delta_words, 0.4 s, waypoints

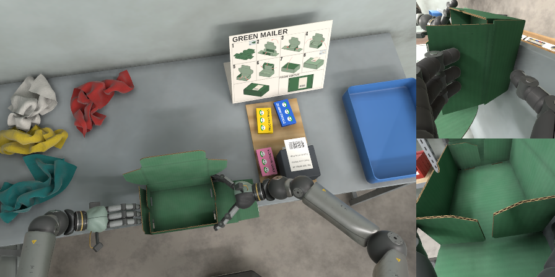R 20 1254 194, -94 31 -14, -11 10 99, 126, tips 0 -90 136, 23 90 136, 0 90 137, -23 89 137. L -240 1206 136, 87 48 14, -47 88 -8, 61, tips 0 40 145, 23 -38 147, 0 -39 147, -23 -39 146. Base. Camera 1302, 0 95 32, 100 0 0

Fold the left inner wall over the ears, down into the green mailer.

R right 0 tipaway 0t500511506i500492505m500492504r500493504 L right 41 up 2 away 6 tipnear 1 tipleft 4 open 1t500500500i500500500m500500500r500500500 B500500500
